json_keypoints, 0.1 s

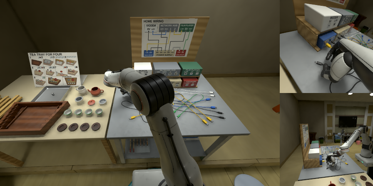R 722 223 32, 28 12 -95, 42 -91 0, 7, tips 24 46 154, 25 87 157, 9 62 105, -14 57 94, -30 55 85. Base. Head -2 42. Camera 25 155 651, 74 -3 -67, -3 -100 0
{"arm": {"points": [689.2, 208.0, 146.8, 716.8, 235.0, 32.3, 728.1, 210.2, 32.5], "thumb": [24.3, 45.9, 154.4], "index": [25.3, 87.0, 156.8], "middle": [9.3, 62.0, 105.3], "ring": [-14.1, 57.4, 93.9], "little": [-30.4, 55.1, 84.9]}, "base": [0.0, 0.0, 0.000], "head": [-0.034, 0.732]}

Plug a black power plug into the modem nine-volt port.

{"arm": {"points": [700.9, 213.4, 129.3, 729.1, 240.4, 15.0, 740.3, 216.0, 15.1], "thumb": [24.3, 46.1, 155.2], "index": [25.2, 86.8, 156.8], "middle": [9.3, 62.0, 105.4], "ring": [-14.1, 57.4, 94.0], "little": [-29.9, 55.0, 84.9]}}
